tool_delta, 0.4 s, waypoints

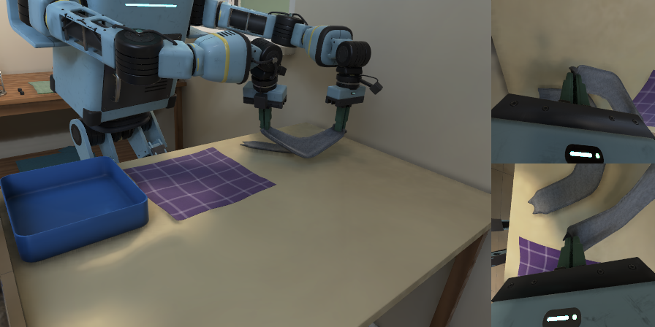R 75 326 971, 10 96 24, 93 -1 -36, 3. L 298 330 995, 0 100 0, -83 0 -56, 4. Base. Camera 1246, 2 42 91, 100 -5 0

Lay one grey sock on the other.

R500500500500500500498 L500500500500500500496 B481471519
